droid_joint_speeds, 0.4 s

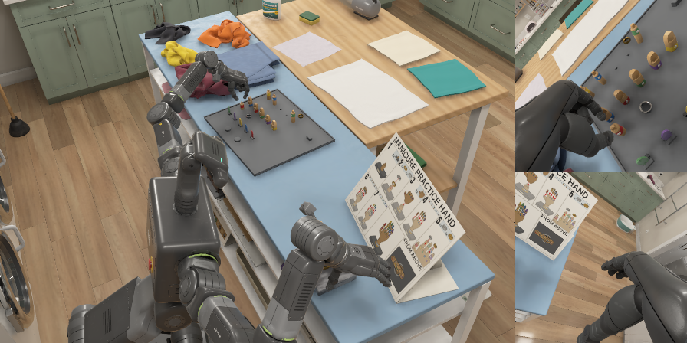R joints 155 69 -85 94 -83 109 -154, 411 -398 323, 0 0 -100, 100 0 0, 96, tips 15 -12 123, 21 106 124, 4 106 125, -13 107 122, -28 104 102. L joints 123 97 -86 58 102 -77 -41, 376 739 67, 7 0 -100, -100 2 -7, 8, tips 15 -30 124, 16 -63 125, 6 -44 75, -10 -40 66, -22 -39 60. Torso joints 144. Base. Camera 90 -1026 1296, 14 72 -68, 97 -23 -5

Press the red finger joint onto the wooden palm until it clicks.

[0.00, 0.00, 0.00, 0.00, 0.00, 0.00, 0.00, 0.00, 0.000, 0.000, 0.000, 0.000, 0.000, 0.000, 0.000, 0.000, 0.000, 0.000, 0.000, 0.000, 0.000, 0.000, 0.000, -0.02, 0.01, -0.03, 0.03, 0.02, 0.04, 0.01, 0.92, 0.000, 0.000, 0.000, 0.000, 0.000, 0.000, 0.000, 0.000, 0.000, 0.000, 0.000, 0.000, 0.000, 0.000, 0.000, 0.000, 0.000, 0.000, 0.000]
